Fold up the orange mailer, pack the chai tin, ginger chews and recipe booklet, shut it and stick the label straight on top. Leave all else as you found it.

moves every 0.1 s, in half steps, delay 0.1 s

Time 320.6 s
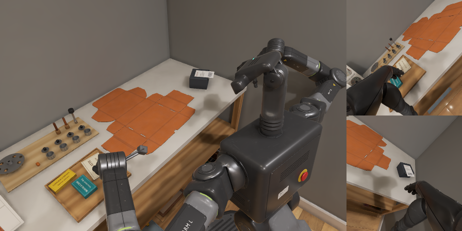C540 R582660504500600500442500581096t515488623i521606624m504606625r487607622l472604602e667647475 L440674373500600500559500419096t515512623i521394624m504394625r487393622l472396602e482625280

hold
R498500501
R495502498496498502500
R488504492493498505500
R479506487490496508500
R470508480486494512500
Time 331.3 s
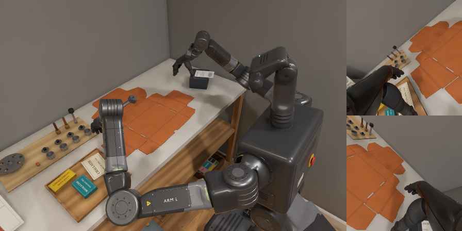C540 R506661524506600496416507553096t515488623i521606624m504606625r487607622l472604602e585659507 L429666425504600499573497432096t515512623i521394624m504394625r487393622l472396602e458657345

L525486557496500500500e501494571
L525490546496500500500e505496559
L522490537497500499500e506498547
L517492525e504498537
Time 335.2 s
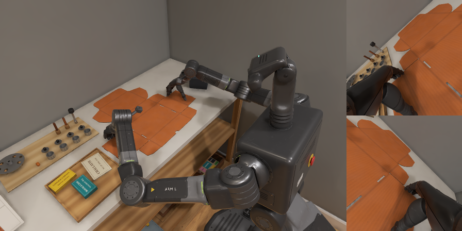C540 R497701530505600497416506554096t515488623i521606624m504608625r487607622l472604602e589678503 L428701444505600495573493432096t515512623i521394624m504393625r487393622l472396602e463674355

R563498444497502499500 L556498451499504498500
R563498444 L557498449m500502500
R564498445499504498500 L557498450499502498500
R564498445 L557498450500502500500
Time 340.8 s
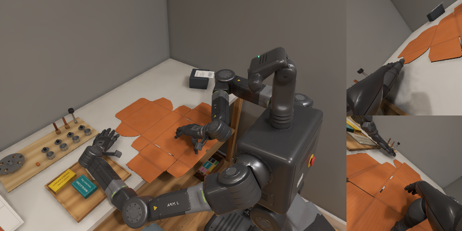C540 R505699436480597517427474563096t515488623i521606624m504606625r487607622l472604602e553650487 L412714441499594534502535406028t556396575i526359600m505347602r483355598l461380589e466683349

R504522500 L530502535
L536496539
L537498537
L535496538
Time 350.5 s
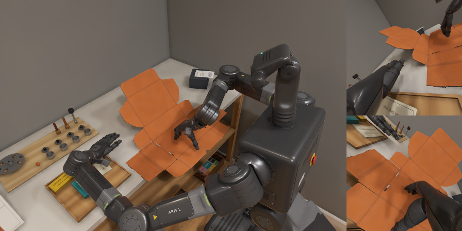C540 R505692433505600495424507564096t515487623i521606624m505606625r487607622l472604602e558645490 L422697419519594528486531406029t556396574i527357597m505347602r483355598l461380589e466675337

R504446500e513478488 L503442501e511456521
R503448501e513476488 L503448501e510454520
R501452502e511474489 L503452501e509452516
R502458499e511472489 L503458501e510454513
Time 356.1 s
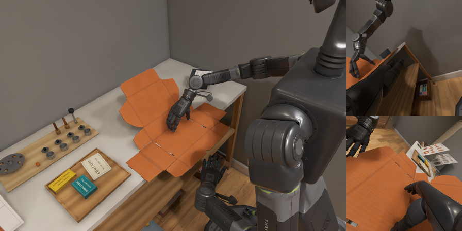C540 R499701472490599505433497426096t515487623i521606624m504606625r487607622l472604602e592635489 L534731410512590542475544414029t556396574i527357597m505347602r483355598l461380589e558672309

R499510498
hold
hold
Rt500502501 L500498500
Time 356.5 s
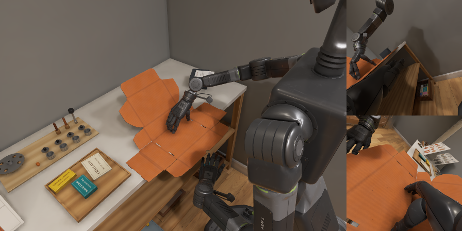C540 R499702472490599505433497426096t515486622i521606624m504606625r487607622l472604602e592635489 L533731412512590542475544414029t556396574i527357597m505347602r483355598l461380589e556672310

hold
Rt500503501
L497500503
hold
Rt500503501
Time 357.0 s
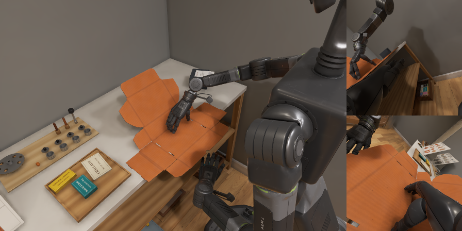C540 R499702472490599505433497426096t515487623i521606624m504606625r487607622l472604602e592635489 L533731412512590542475544414029t556396574i527357597m505347602r483355598l461380589e555672310

hold
Rt501504501
R500502500
R500508500
R500514500
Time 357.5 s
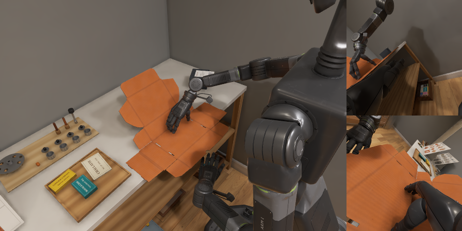C540 R499703472490599505433497426096t515486622i521606624m505606625r487607622l472604602e592635489 L533731412512590542475544414029t556396574i527357597m505347602r483355598l461380589e555672310

R502518499m499500500
R502522499t500506502m499501500
R503522501
hold
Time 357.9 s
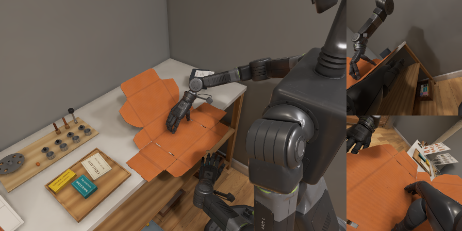C540 R499703472490599506433497426096t515485622i521606624m504605625r487607622l472604602e592636488 L533731412512590542475544414029t556396574i527357597m505347602r483355598l461380589e555672311

Rt501508503m499502501
Rm499502501
Rt500508502
R503526501t500508502m499503501 L490490508
Rt501509503 L480478515498502501500
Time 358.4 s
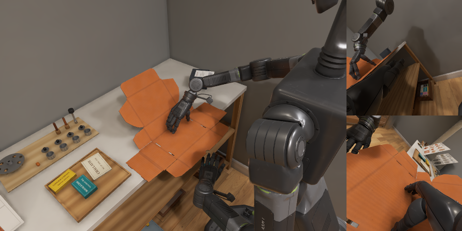C540 R499703472489599506433497426096t515486622i521606624m504606625r487607622l472604602e592636488 L533731412512590542475544414029t556396574i527357597m505347602r483355598l461380589e555672311

L481456512496502502500
Rt501510503 L493438503496500500500
L494428500494500500500r500499499
Rt500510503m498503500 L488426507493500503500
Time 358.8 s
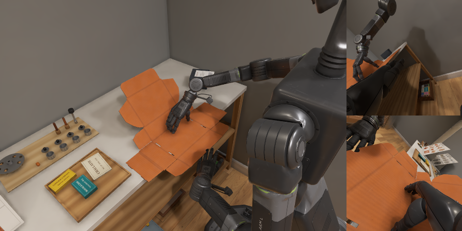C540 R499703472489599505433497426096t515486622i521606624m504606625r487607622l472604602e592636488 L531721413512591540474542413029t556396574i527357597m505347602r483355598l461380589e553672309

Rt500511503 L475428519493500503500l499497495e486506512
Rm499503500 L466432527492500501500l499496494e477512529
Rt501512503 L455442538490500502500r500500499l499496494
L447452545491500504500l498495493
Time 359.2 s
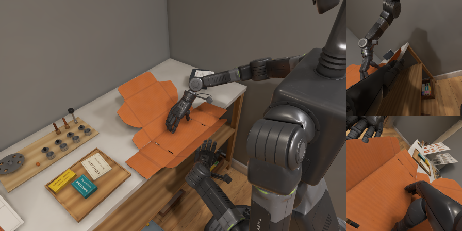C540 R498702472490599506432498427096t515485622i520606624m502607625r487607622l472604602e591635488 L527707416511593535474536411029t556396574i527357597m505347602r483354597l463381590e548674314

R507532501t501513503m501502500 L443468551489500505500r500501500l496495492
R507530501t501514504 L440480553484500504500l495494490
Rt501514504m502501501 L444492549484500504500l494494489
Rt502511503i502499501m503498501 L457502537484500504500
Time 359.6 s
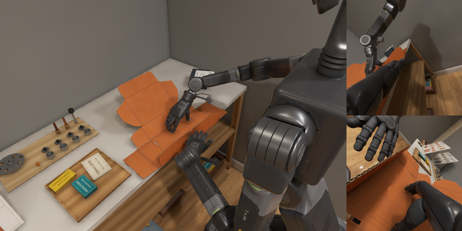C540 R498703472490599507432498427096t514488623i521606624m502610625r487607622l472604602e591635488 L515702425507596526472527408029t556396574i527357597m505347602r483356597l464378587e536676326

R508524499t501510502 L474506521488500503500r499499500l494497493e482500535
Rm503497500 L490504508l495498496e500502515
R507526497t501509502m503496501 L516500487506498498500r496500501l500501503
Ri500501500m503495501 L543494467517498495500r496500500l502503506
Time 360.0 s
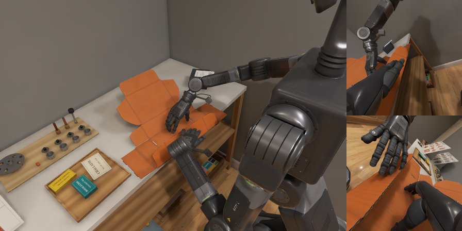C540 R498703472490599507432498427096t515487623i522605625m503609625r487607622l472604602e591635488 L511703428506598521472521407029t556396574i527357597m505347602r485355597l457374579e535676329

R510528498t501509502 L557492455518500492500r496502501l503503506
Rt501508502m502495501 L554490454515500494500r498504504l502504505
Rt501507501 L530466462r499500500l501502502
R509528501t501506501i500501499m502494501 L498438468r501496495e497492477
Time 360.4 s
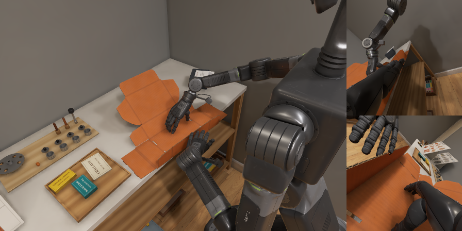C540 R498703472490599507432498427096t514487622i522605624m504609625r487607622l472604602e591636488 L523700419509594532473534410029t556396574i527357597m505347602r481360604l461378586e544674315

L461430468494500500500l500499499e464494491
Rt502505501m502493501 L433442463490500502500e439490493
L416450459488500503500e424484490
Ri500500501m502492502 L413452458488500503500e423480491
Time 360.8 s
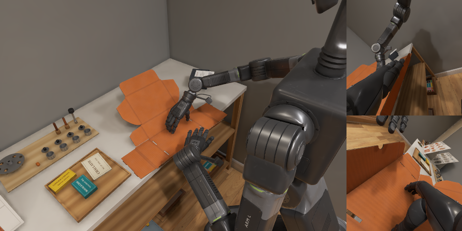C540 R498703472490599507432498427096t514486622i521606623m504609624r487607622l472604602e591636488 L514687411508595529473530409029t556396574i527357597m505347602r482358601l461377585e533672313

L415452457488500503500e423476493
Rm502492502 L418452458488500503500e425474492
L444468473492500501500e448480495
Rm502492502 L475488491496500500500e478490500
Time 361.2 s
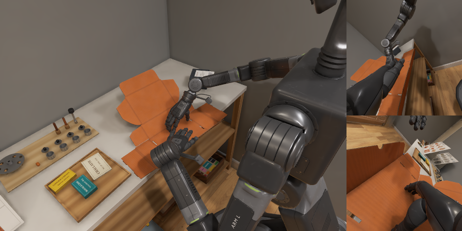C540 R498703472490599507432498427096t515486622i521606624m504608625r487607622l472604602e591636488 L496677401505598521472522406029t556396574i527357597m505347602r482358601l461377585e519667311

Ri499500500m502491502 L496498502
hold
hold
hold
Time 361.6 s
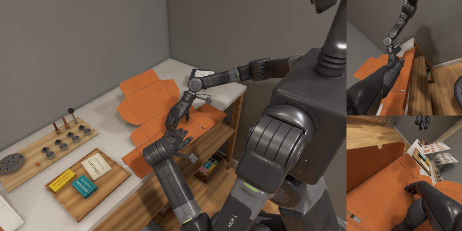C540 R498703472490599506432498426096t515486622i521606624m504608625r487607622l472604602e591636488 L495676401506598520472521406029t556396574i527357597m505347602r482358601l461377585e519667311

Rm501490502 L500502504
L499502507
hold
Ri501500500
Rm502490502
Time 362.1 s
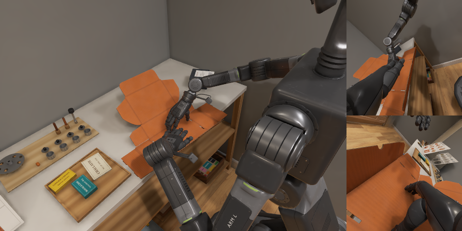C540 R498703472490599506432498426096t515486622i521606624m504608625r487607622l472604602e591636488 L495676401506598520472521406029t556396574i527357597m505347602r482358601l461377585e519667311

Rm502489502
L499500503r500496495
Lt510507504i499504505m500502502
Lt522532520i497516515m500513511r501502502l500501502
Lt514562538i495525521m499526518r503516513l503506508
Rm501488502 Lt480584544i495531520m499531516r504524517l507512513
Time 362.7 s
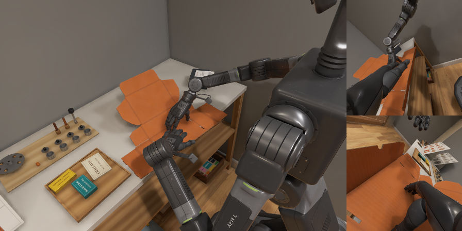C540 R498703472489599506432498426096t515485622i521606624m504607625r487607622l472604602e591636488 L495676401506598520472521406045t576426594i524372612m504361614r484364608l461379588e519667311

Rt502507502m501488503 Lt442584529m500527511r503525513l509513512
Lt447556511i499512506m500519506l507508507
Lt472527499m500512503r501507502l504505503
Lt492510497r501505501l502505503
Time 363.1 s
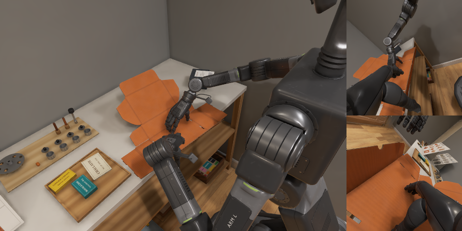C540 R498703471489599506433497426096t515485622i521606624m504606626r487607622l472604602e591636488 L495676401506598520472521406096t521509624i521393624m504391625r487389621l471393600e519667311

Lt494504498
Lt495502499
Rm502489501 Lr500501500
hold
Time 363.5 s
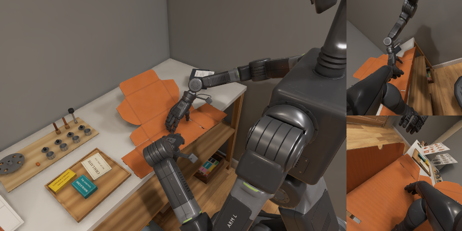C540 R498703472489599506433497426096t515485622i521606624m504606625r487607622l472604602e591636488 L495676401506598520472521406096t516513623i521394624m504393625r488393621l473399604e519667311

hold
hold
hold
Rt502507501
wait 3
Rt502507502
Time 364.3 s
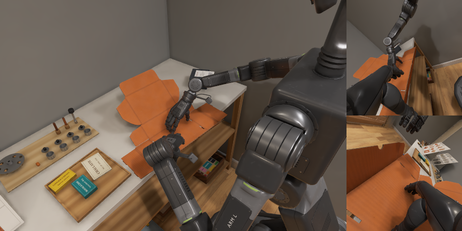C540 R498703472489599506433497426096t515485621i521606624m504605625r487607622l472604602e591636488 L495676401506598520472521406096t516513623i521394624m504393625r488393621l473399604e519667311

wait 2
Rm501490502
hold
R512530502
hold
Rm501491502
hold
R510530502t503507502
hold
R510534502
R510536502
Rm501492502
R512538504
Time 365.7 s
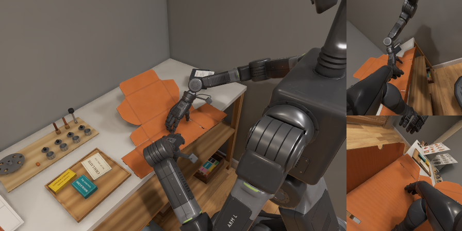C540 R498703471489599506433497426096t515485622i521606624m504605625r487607622l472604602e591636488 L495676401506598520472521406096t516513623i521394624m504393625r488393621l473398604e519667311

hold
Rm501493502
hold
Rt503507501
Rm501493502
R510540502m501493502
Rt503507502m501493502
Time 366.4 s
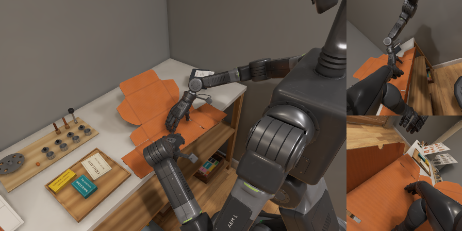C540 R498703472489599506433497426096t515485621i521606624m504606625r487607622l472604602e591636488 L495676401506598520472521406096t516513623i521394624m504393625r488393621l472398604e519667311

Rt503508502
R512540502
Rm501494502
hold
Rm500494502
Rm500495502
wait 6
Rm501495501
Rm501496501
hold
Rt502508502
Rm500496502
